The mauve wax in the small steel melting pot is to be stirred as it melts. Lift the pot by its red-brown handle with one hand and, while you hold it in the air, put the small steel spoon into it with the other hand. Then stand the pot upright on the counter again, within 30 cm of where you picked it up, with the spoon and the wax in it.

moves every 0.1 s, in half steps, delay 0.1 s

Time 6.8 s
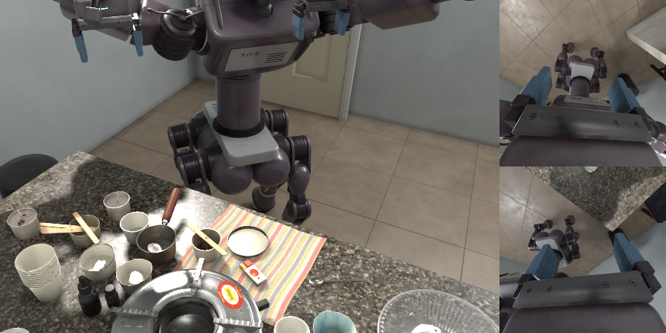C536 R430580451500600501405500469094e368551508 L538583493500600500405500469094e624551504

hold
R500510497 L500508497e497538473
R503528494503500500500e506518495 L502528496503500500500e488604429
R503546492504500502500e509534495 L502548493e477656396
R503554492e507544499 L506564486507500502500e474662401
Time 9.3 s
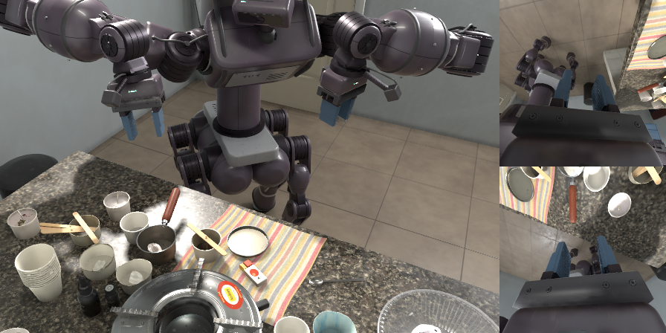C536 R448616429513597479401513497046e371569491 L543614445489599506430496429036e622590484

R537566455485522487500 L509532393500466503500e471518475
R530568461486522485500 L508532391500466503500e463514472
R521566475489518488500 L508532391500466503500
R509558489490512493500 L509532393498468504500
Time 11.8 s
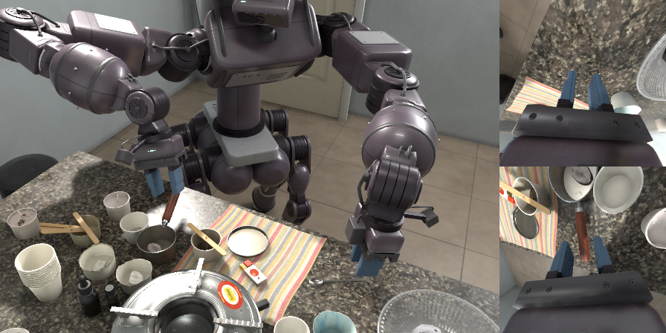C536 R456644420518591462405526516036e374579476 L549650378492600496509497400024e576605463

R511538498 L501536501
R507524499 L501526501
R504514499 L500516500
R500506500
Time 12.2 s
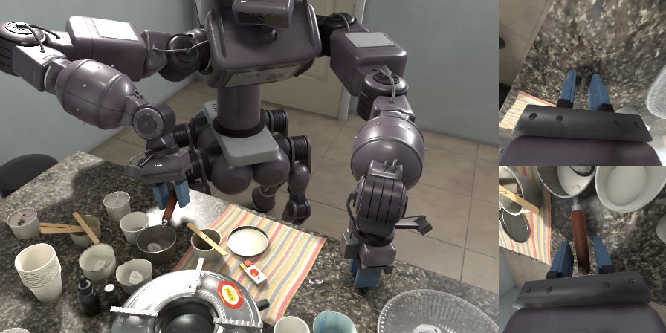C536 R459652420518591463405526516036e375584472 L550658378500600499509499400024e572608463

L500502500
R500502500
R500500500500500500464 L500502500500500500476
R500500500
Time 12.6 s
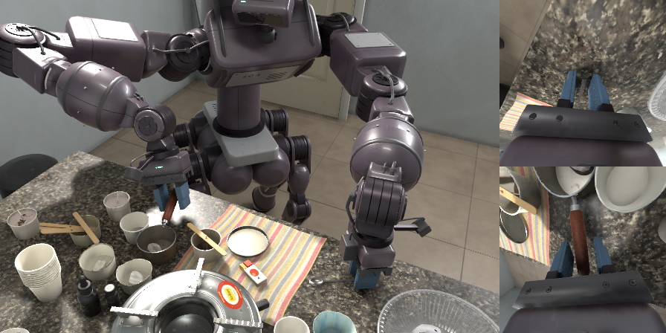C536 R459653420518591462405526516036e375585471 L550658378500600498509498400024e572608463

hold
hold
hold
hold
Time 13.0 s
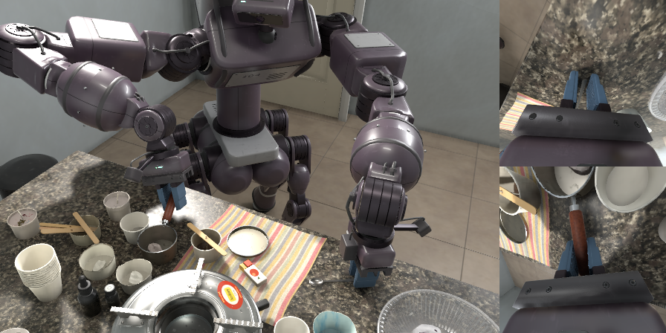C536 R459653420518591462405526516017e375585471 L549658378500600499509499400011e572608463

hold
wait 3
R500488500 L500490500
R500470500 L500474500
R500438500 L497444503500500497500
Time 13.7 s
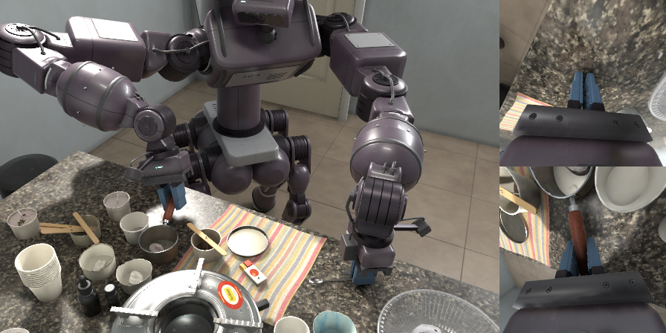C536 R459652420518591463405526516016e375585472 L549658378500600499509499400005e572608463

R504414502500498500500 L493420510500500494500
R524404508500490500500 L487406521500500489500
R549412514499482501500 L481402529502500485500
R580440521497472500500 L475400534502500482500
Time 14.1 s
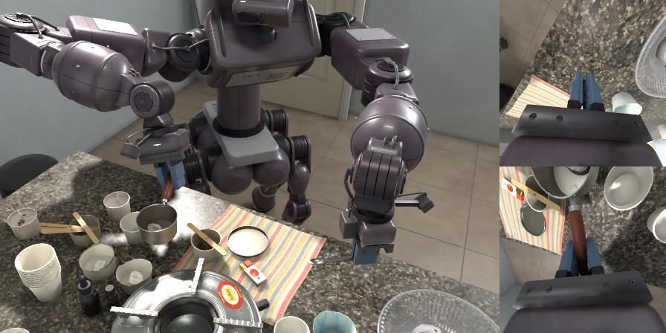C536 R461636420519591463404526513016e374581474 L548643380504600498509498400005e574600463

R600468525499464499500e546586405 L473398536504498480500
R612484529500460500500e567594393 L472402540502498479500
R612486529500460500500e584584397 L467408547504500477500
R605486531500462500500e591568410 L458418558504500475500
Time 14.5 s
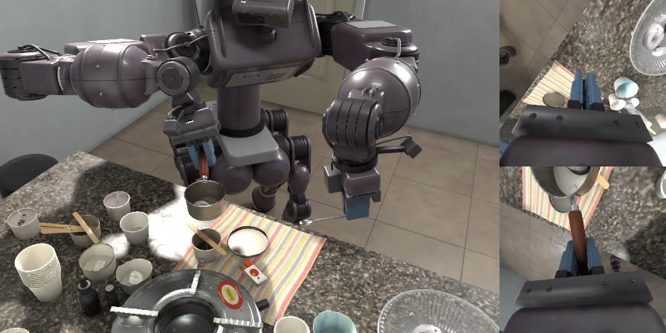C536 R479628425527591469404526491016e383596457 L543623387518598500509498400005e575588464

R594488527499466499500e586550428 L451432568504498472500
R569492521499476499500e567532451 L448458570504498472500
R543496511500486500500e544518470 L451476565504500475500e484470507
R520496506500492500500 L460488551503500483500e484470507
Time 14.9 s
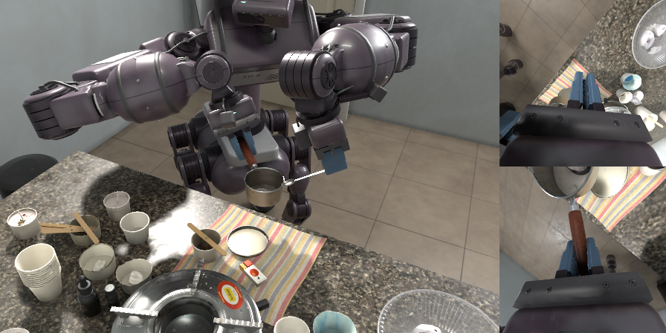C536 R499625430534591476409526469016e400607442 L534609400536593501510498400005e572579466

L473494533503500489500e486478505
R500500500499500499500 L490498515e493486504
Le497498500
L500500500
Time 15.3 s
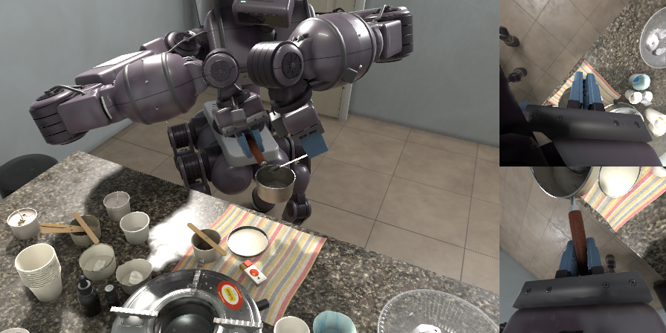C536 R501625431535591477410526466016e402608440 L528607408545589503509499400005e570574467

R500498500
L499502499
L494510500
L490522501499498499500
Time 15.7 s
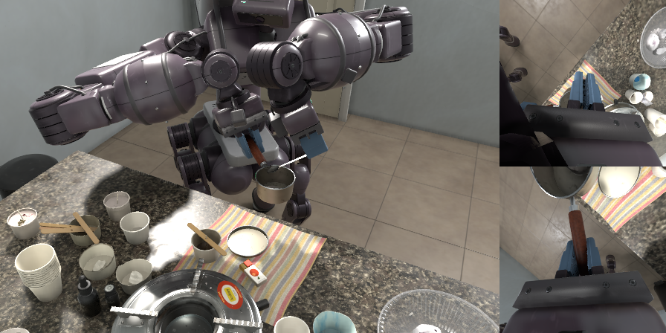C536 R501625431535591477410526466016e402608440 L528607408545589503509499400005e570574467

L482538501
L480546499
L484540501
L494526500501500501517
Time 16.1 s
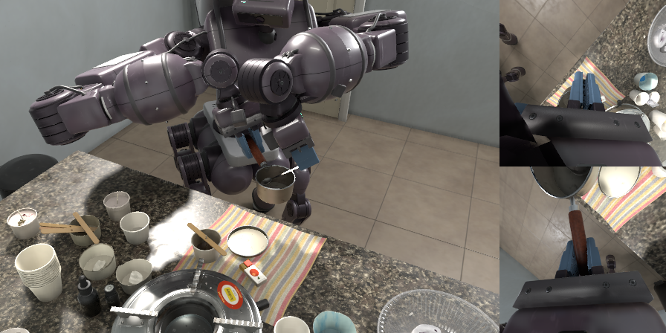C536 R501625431535591477410526466016e402608440 L524615408545589503510498401005e568578466

L499510499
L500504500
hold
L500500500
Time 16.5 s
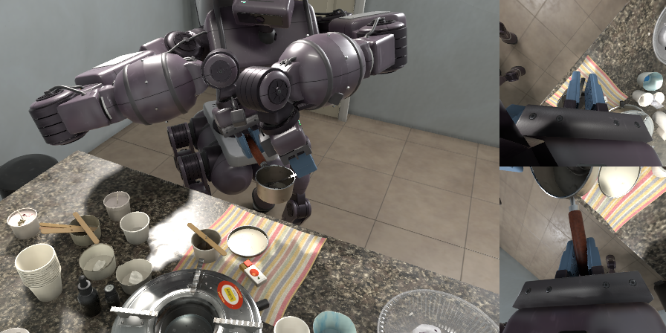C536 R501625431535591477410526466016e402608440 L524617408545589503510499401020e568580465

hold
hold
hold
L504492502
R497500500 L510480499
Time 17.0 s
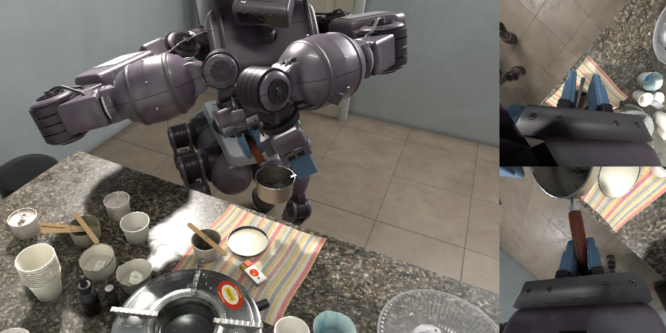C536 R501625431535591477410526466016e402608440 L524617408545589503510499401022e568580465

R489500497500504500500 L520466489498500504500
R475502493500510500500 L532458476498500510500
R451506486500518500500 L545462455498500518500
R428510482497524500500 L555472438496502525540
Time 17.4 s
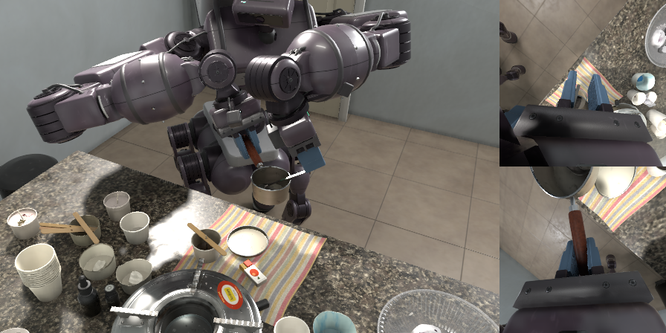C536 R499625430534591476409526469016e400607442 L528611406542591503510498401022e570577466

R409510476499532499500 L558478427496502528540
R401512472500536500500 L558478427496502528540
R399512471500536500500 L548478437496500525540
R403512472499534501500 L540482446496500520540
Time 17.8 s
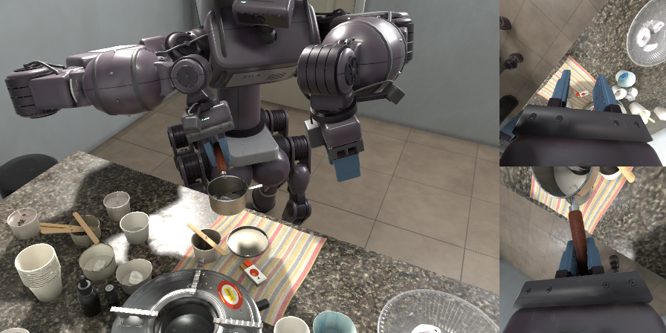C536 R482628426528591469404526489016e384598456 L539606392524597501509499400047e570577466

R409526476499534501500 L528486460497502514533
R415548476500530500500 L519490474498502510500
R441572484500520500500 L510496488
R471586492500510500500 L502500496499500501500
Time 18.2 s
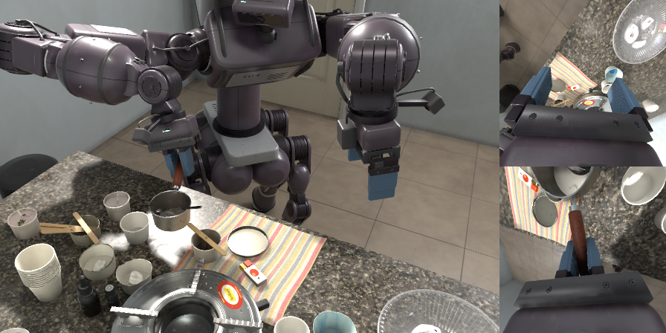C536 R463633421520591463404526511016e375582473 L546603383512599500509499400094e558578466

R493582498
R500564500 L501500499
R500540500 L497498500
R501524501
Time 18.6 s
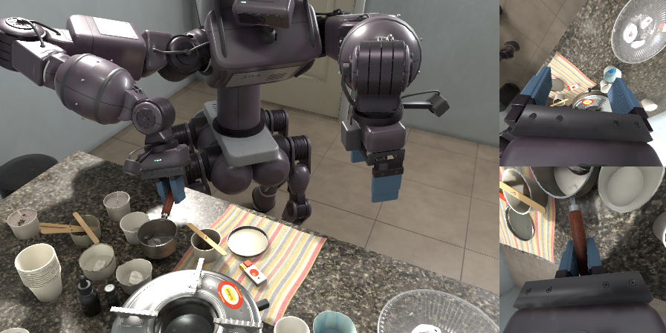C536 R459649420518591463405525515016e375583473 L546603383512599499509498400094e557578466

R503512500
hold
hold
hold
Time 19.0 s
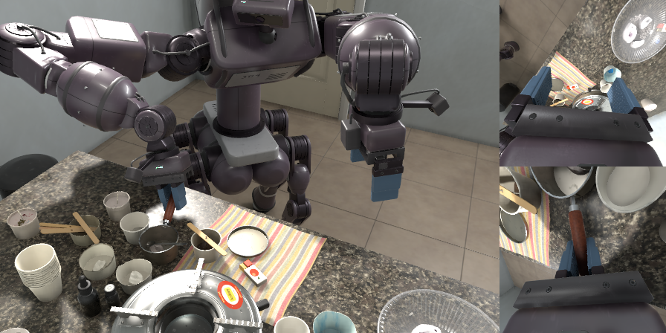C536 R459653420518591462405526515016e375585471 L546603383512599499509498400094e556578466

R500502500500502500524
hold
hold
hold
hold
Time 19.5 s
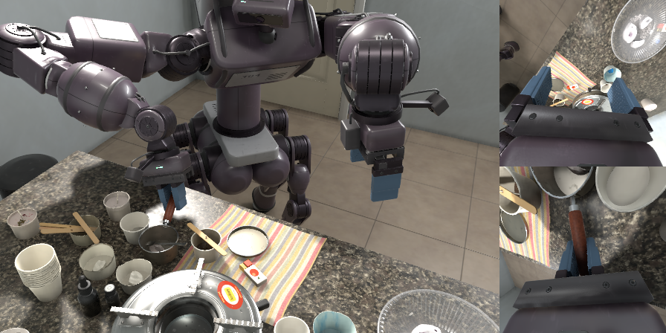C536 R459653420518591462405526516017e375585471 L546603383512599499509498400094e556578466

hold
R500498500
R497490500
R493482501500500500540
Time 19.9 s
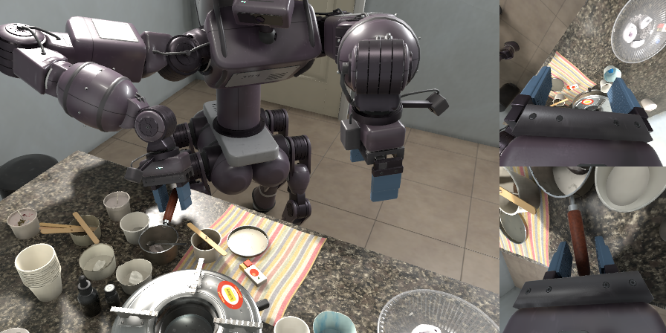C536 R459653420518591462405526516040e375585471 L546603383512599499509498400094e556578466

R484462501500500500540e492470527
R477444499500500500540
R462428492500500500540
R450424484501500501540
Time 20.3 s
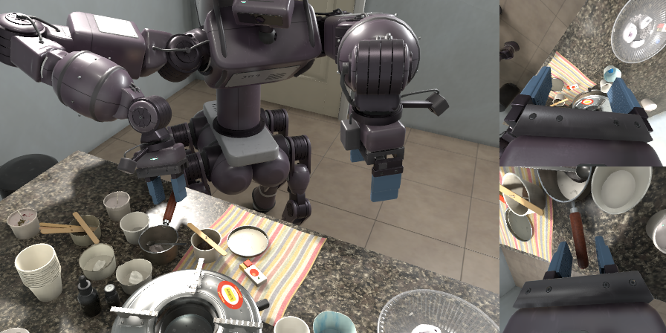C536 R456646420518591462405526516045e374579476 L546603383512599499509498400094e556578466

R446428477500498500535
R448440477
R461458482
R475474488
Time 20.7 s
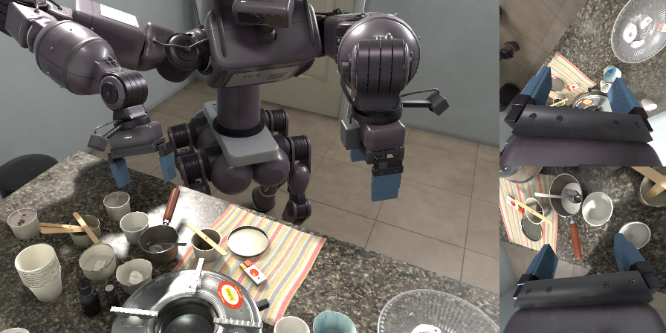C536 R446631416518591462405526515094e373568488 L546603383512599499509498400094e556578466

R489488494
R494496497
hold
hold
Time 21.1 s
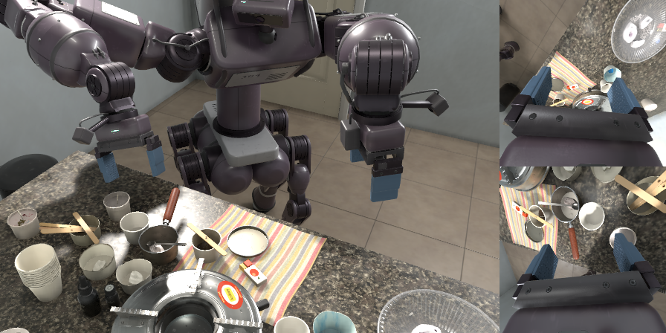C536 R442628414519591462405526515094e373566491 L546603383512599499509498400094e556578466

hold
hold
hold
hold
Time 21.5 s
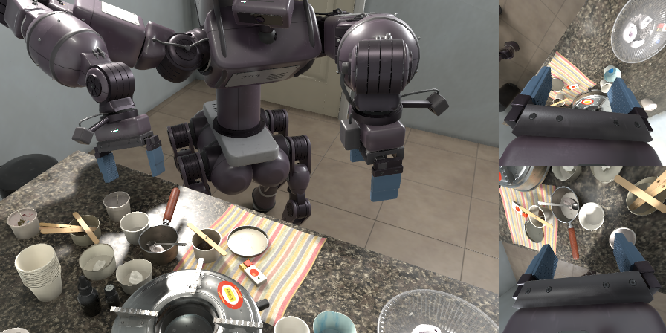C536 R442628414518591462405526515094e373566491 L546603383512599499509498400094e556578466

hold
hold
hold
hold
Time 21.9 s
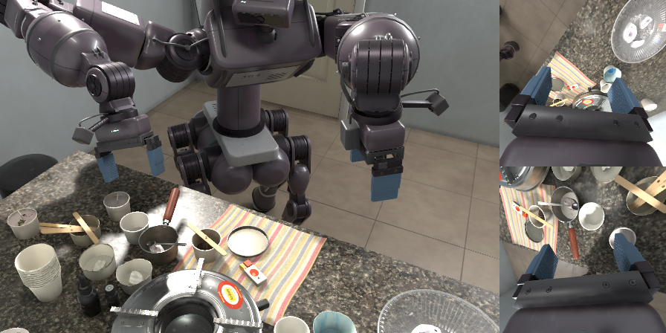C536 R442628414518591462405526515094e373566491 L546603383512599499509498400094e556578466

done
